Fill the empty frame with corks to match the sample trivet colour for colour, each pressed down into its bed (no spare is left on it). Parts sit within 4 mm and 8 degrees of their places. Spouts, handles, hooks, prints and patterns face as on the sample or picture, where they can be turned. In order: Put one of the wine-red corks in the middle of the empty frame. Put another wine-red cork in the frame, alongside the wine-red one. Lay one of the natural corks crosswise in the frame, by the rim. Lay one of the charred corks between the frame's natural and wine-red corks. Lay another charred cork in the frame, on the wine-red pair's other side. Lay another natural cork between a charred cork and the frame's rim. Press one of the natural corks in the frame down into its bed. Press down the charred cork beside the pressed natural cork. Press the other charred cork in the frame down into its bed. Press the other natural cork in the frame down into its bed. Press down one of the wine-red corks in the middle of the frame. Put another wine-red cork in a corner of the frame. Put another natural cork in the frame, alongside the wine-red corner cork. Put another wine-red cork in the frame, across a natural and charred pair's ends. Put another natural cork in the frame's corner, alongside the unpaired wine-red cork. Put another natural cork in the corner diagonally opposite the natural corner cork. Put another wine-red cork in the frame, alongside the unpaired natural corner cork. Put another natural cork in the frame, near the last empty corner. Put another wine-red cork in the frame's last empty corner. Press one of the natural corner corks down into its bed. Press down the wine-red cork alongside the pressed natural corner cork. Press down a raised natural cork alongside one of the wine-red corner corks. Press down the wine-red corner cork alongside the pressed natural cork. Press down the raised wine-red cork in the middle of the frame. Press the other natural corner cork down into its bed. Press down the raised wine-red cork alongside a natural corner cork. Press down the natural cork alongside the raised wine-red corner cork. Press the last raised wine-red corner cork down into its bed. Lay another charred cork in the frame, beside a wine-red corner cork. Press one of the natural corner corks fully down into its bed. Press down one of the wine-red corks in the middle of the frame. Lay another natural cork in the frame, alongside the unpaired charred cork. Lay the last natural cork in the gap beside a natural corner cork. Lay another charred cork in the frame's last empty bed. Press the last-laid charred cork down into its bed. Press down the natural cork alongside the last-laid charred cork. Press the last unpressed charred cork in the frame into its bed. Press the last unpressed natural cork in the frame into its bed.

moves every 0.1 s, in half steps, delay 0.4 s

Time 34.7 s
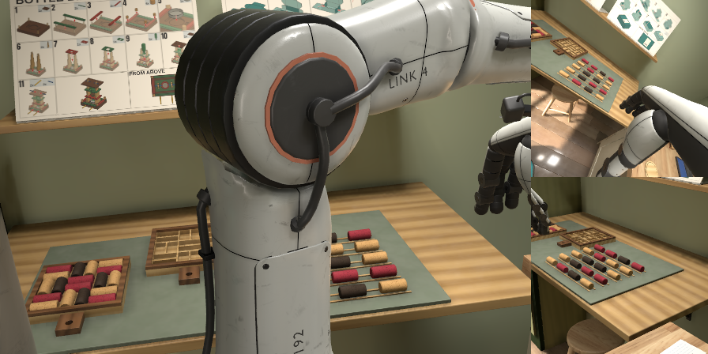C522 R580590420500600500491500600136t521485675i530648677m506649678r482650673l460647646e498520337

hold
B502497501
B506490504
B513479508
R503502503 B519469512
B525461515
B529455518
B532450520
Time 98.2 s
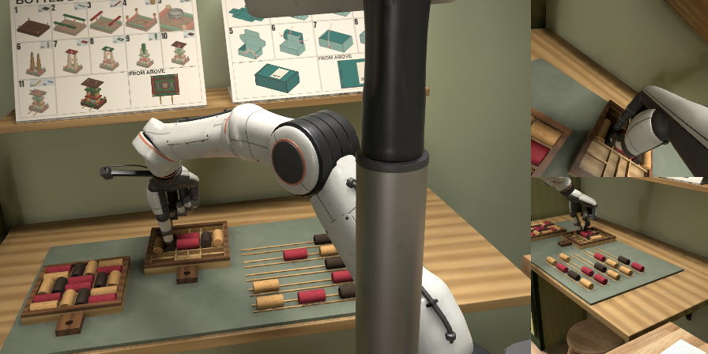C522 R435642535500600500490500599000t521551676i523582678m509562605r486557594l470556584e512561427

R534494500
R564490504
R580490508
R576496506
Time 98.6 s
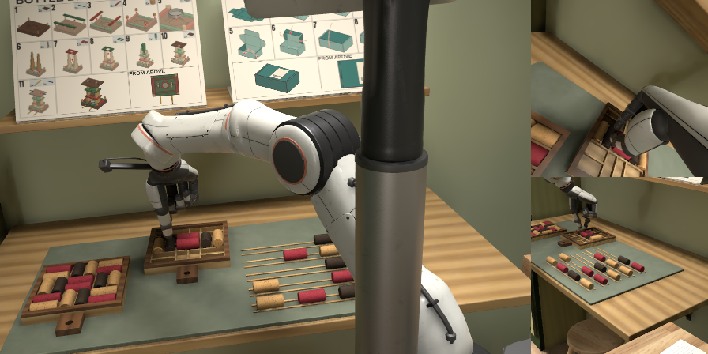C522 R435640535500600500489500599000t521551676i523582678m509562605r486557594l470556584e513561426

R563502503
R546504502
R525518501
R510528502
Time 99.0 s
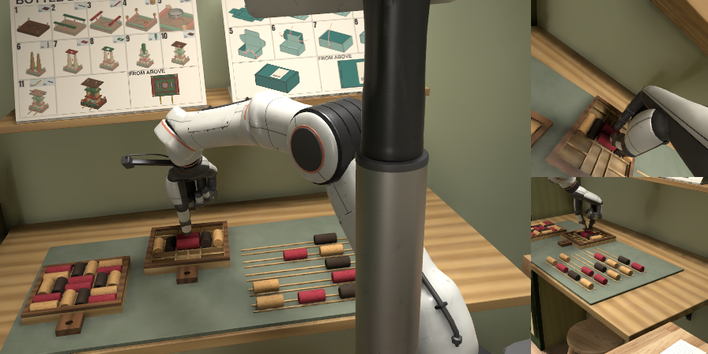C522 R450639537500600500489500599000t521551676i523582678m509562605r486557594l470556584e521555423

R503536499
R501530498
R503526497
R503522497
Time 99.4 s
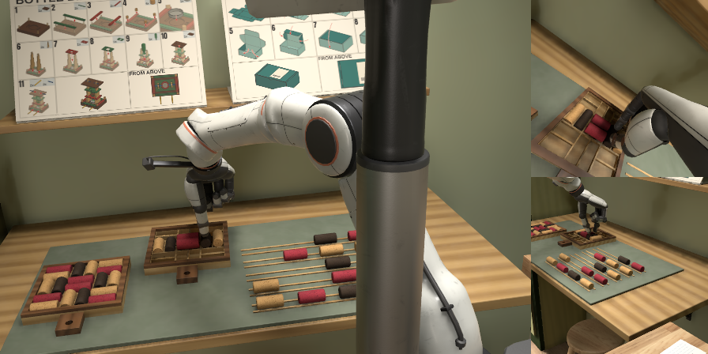C522 R456642537500600500489500599000t521551676i523582678m509562605r486557594l470556584e524554422

R503496497
R509472499t500499501
R529468502
R550480503
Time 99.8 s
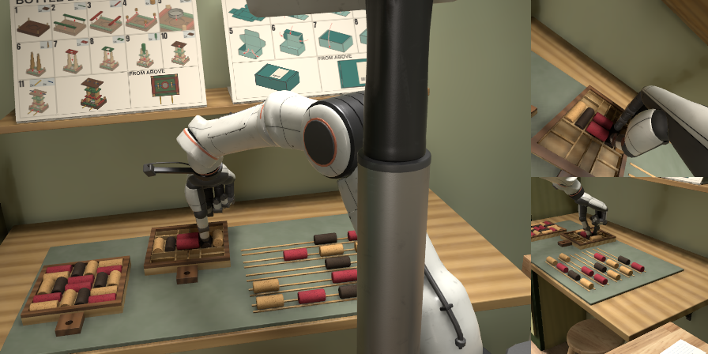C522 R456644537500600501489499599000t521551676i523582678m509562605r486557594l470556584e523554423

R538510501
R515526499t500501499
R501534498
R501532498
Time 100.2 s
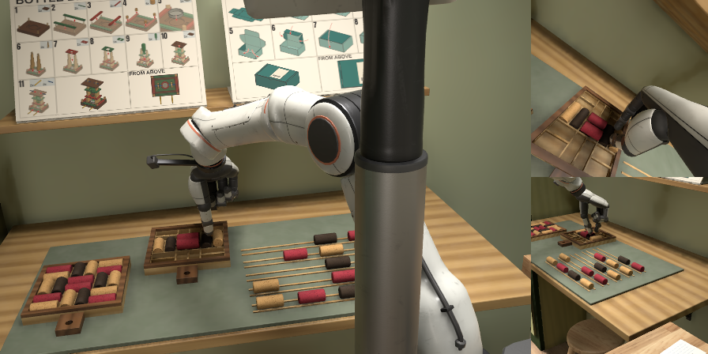C522 R462640538500600500489500599001t521550677i523583678m509562605r486557594l470556584e526553421

R503526497
R503520497
R503496497t500499501
R503472497
